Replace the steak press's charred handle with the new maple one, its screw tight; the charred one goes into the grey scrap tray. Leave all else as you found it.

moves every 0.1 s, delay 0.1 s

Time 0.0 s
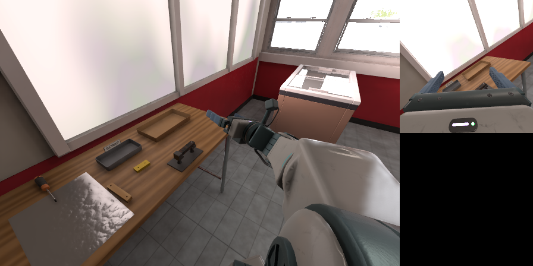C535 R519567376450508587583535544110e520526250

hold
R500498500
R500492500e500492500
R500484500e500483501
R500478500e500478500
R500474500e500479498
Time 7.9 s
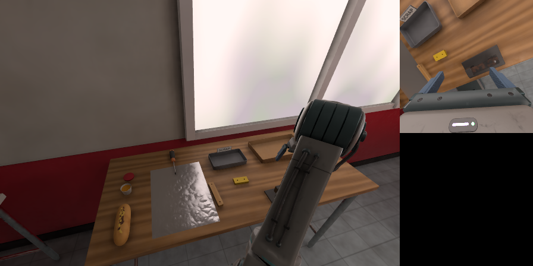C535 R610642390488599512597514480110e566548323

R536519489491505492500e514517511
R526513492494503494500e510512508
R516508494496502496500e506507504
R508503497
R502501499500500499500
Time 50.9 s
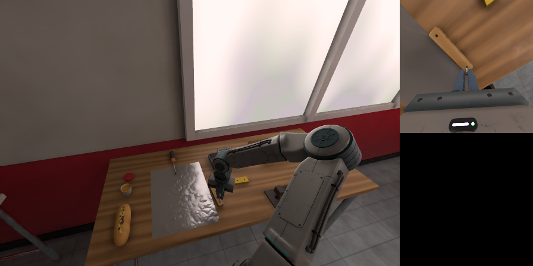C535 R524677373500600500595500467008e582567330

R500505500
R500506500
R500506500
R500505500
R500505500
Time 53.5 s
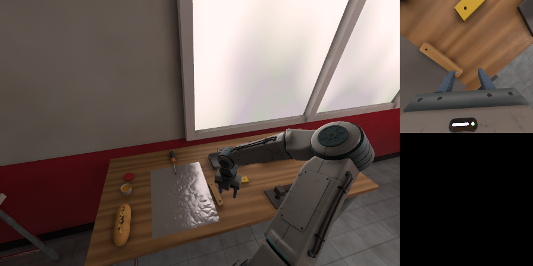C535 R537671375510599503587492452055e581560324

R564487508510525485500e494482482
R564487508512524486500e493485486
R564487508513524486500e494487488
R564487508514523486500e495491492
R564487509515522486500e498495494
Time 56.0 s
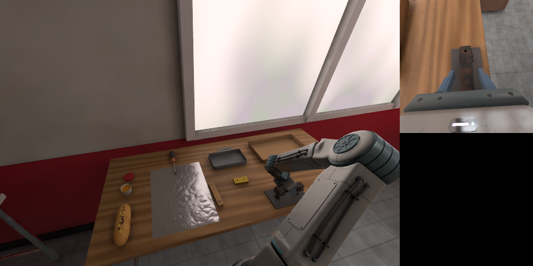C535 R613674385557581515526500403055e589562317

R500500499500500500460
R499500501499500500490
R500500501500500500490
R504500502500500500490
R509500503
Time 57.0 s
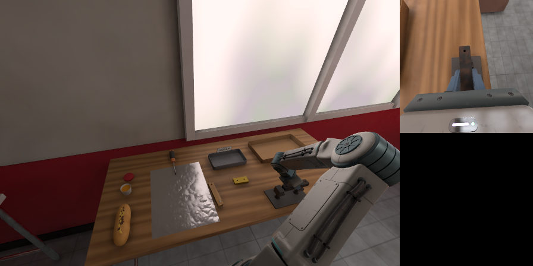C535 R620671387557581514525500403027e590563316

R475478518
R465487527
R460495531e486506525
R459499532e487511528
R458501533e485512529
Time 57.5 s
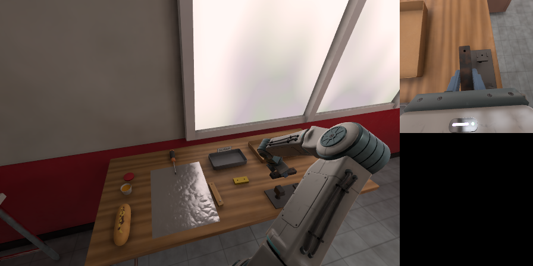C535 R605663399557581514525500403027e583560321

R457501533501499499500e482512529
R458501532e481513528
R458500532e479515528
R458500533e478516528
R458500533e476517528
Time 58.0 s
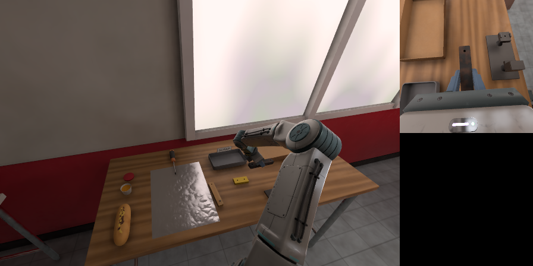C535 R579663418557581515525500403027e571569340

R458499533e474518527
R458500532e472520526
R457501532e470521525
R458503532e468524525
R460506531e467526523
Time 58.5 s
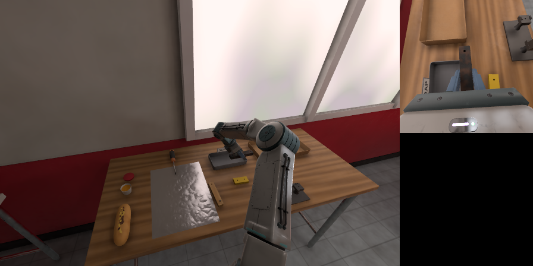C535 R559663434557581515525500403027e559578351

R468509525e471524519
R477508517e478519513
R489504509
R497501503
hold
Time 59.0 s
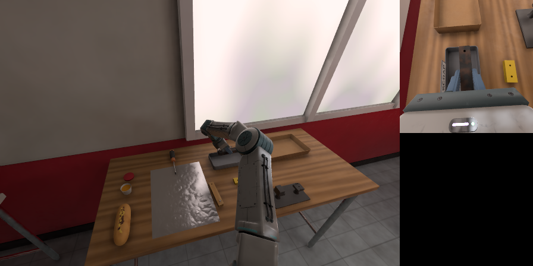C535 R547667444557581515525500403027e546588360

R500500499
hold
hold
hold
R501510502
R502520505
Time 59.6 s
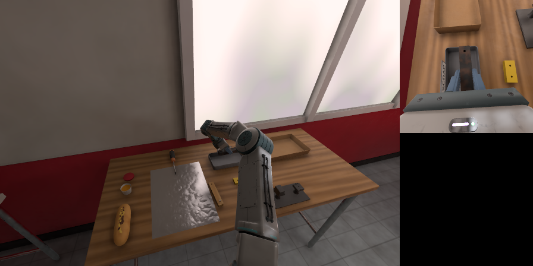C535 R546667444557581515525500403027e546588360

R502527505
R501527504500501500500
R501526502
R500525501e500518504
R500519500
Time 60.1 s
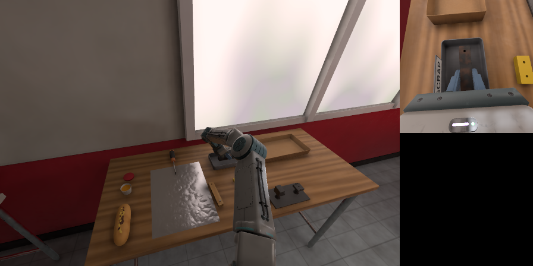C535 R547681446557581514524500403027e544597363

R500513500
R500507500
hold
hold
R500499499
hold
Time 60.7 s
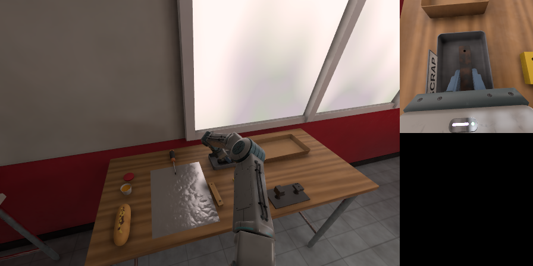C535 R547687446557581514524500403027e544602364

R500500500500500500512
hold
hold
hold
R500497500
R500486500
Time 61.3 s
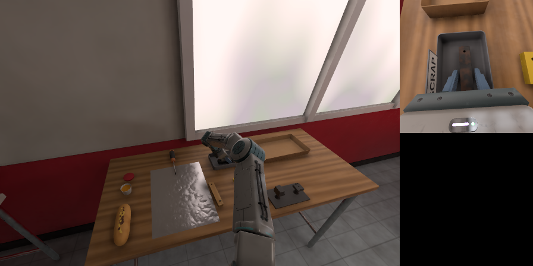C535 R547687446557581514524500403039e544602364

R500473500
R500456499501501500500
R499447498503504501500e506469490
R497456493510513505500
R496473488517522509500
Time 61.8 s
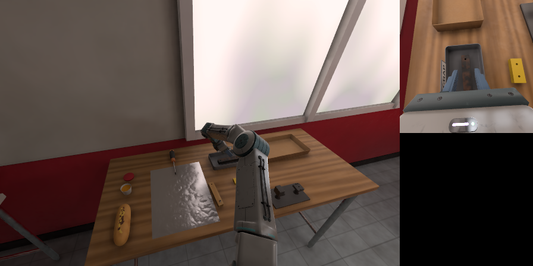C535 R547669446557581515522502402039e545591361

R495488486521527511500
R494497485521530512500
R494501484520531512500e512485490
R494502484520531513500e514486489
R494502484520531513500e513485488
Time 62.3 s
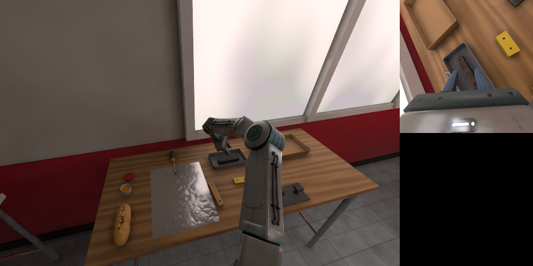C535 R544662437547586519465538415039e553577353

R494501485519531513500e511485488
R494501485518531514500e509485488
R495501484517532514500e509486488
R494500484516532515500
R493501485515532515500
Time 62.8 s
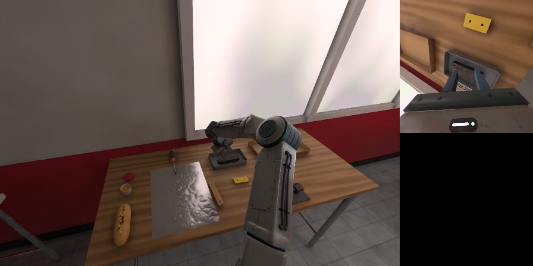C535 R540663430538589525420545459039e557570348

R494501485515533515500
R494500485514533516500e507487488
R494500484513533516500e508488487
R495501484513533516500e505487487
R493501485512533517500
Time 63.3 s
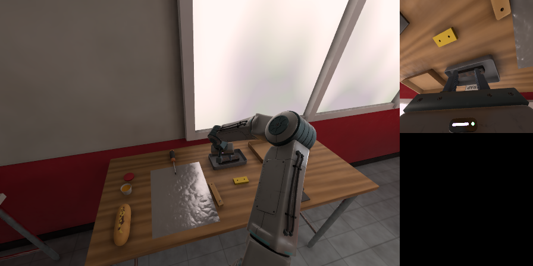C535 R537663422527592529405520524039e560563341

R493500485511533517500
R494500485510533518500
R494501485509533518500e502488487
R494500484508533518500e502489488
R494500485508533518500e499488488
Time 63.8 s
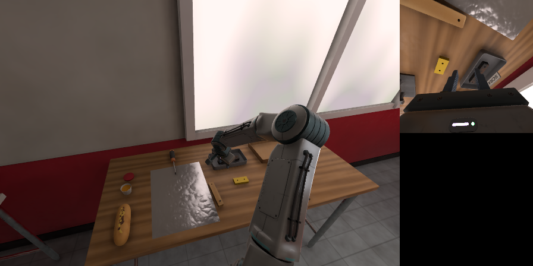C535 R533663414516593535437483575039e561555334

R494500485507533519500e497487488
R494500485506533520500e496487487
R494500485506533520500e495487488
R494501485505532519500e492488489
R495501487502526515500e477485491
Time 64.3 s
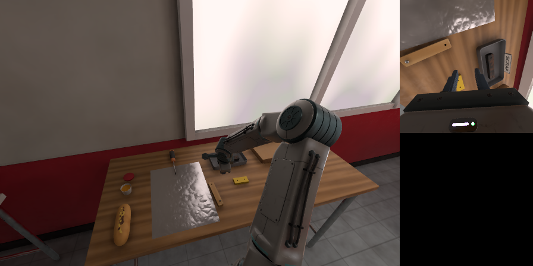C535 R530663405504592540501460592039e559548328

R496500491501519512500e458481493
R496498494502515510500e456482494
R497498494502514509500e466488495
R498499492501518512500e475492495
R496500488501525517500
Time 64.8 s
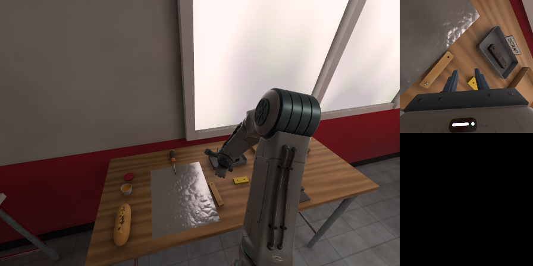C535 R527663400498591542543463582039e542540324

R493499485501530520500
R493500484500532521500
R492505482499530521500
R491514477498527520500e514503501
R491520476499520514500e514507507
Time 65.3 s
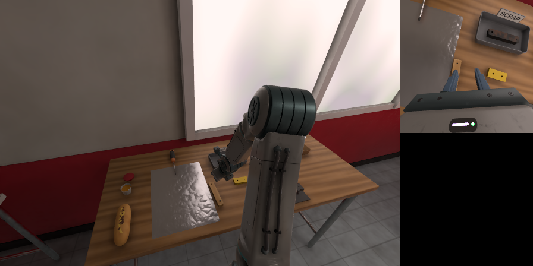C535 R524664392488588546588487547039e538537320

R493523479499509506500
R495519485
R498510493
hold
hold
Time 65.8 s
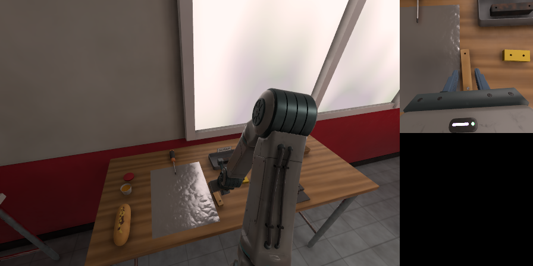C535 R521673383485587547595500530039e542541325

hold
hold
R498509504500500500516e505509511
R496520508e508517521
R496527508e511523526
R497528505e510524525
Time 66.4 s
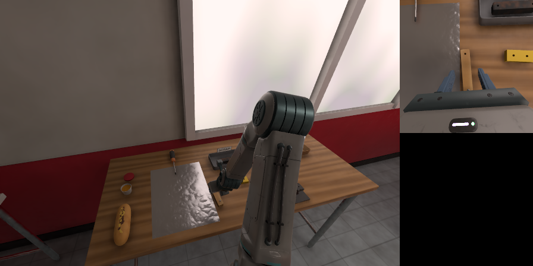C535 R520677385485587547595500530055e544544329

R499522502e506520520
R499515500e503513513
R500507500e501507506
R500503500e500503502
R500500500
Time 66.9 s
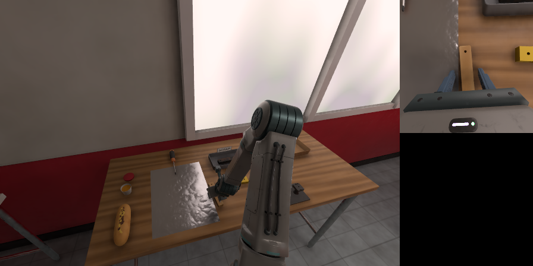C535 R519688386485587547595500530055e547553338

hold
hold
hold
R500500500500499500460
R500500500500499500460
R500500500500500500465
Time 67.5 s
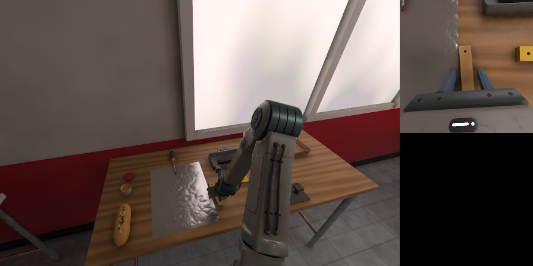C535 R519688386485587547595500531035e547553338

hold
R500493500
R500481500
R502466500500499500500
R506453499500497500500
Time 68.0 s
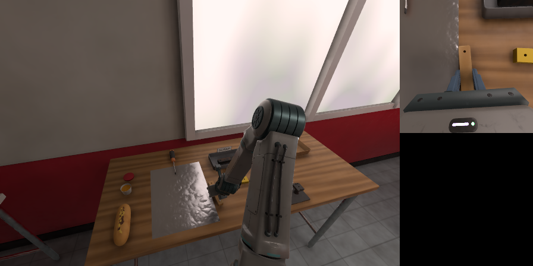C535 R519684386485587547595500531027e546550335

R516457499499492500500
R529475499498485500500
R538490500498481501500
R545495500498478501500
R551494499498475500500e567523473
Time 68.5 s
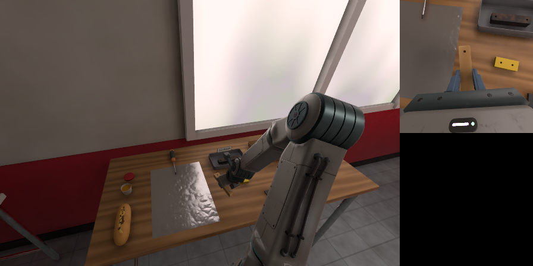C535 R531667386477588542587499549027e561542316

R556494499498473500500
R557495500498472500500
R558496499499472499500
R558495498499472498500
R558495498499472498500e528530494
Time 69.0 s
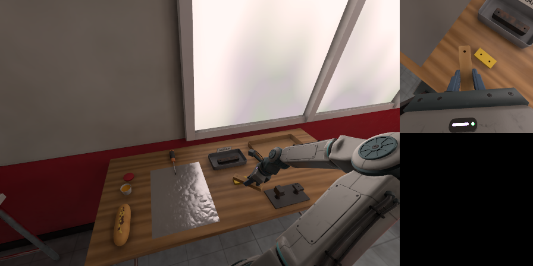C535 R561664386463590524553500585027e592557304

R558495499499472498500e524531499
R559495499499473498500e519530505
R559495499499473498500e514528510
R559497500500478498500e511527512
R558501501500486498500e509527512
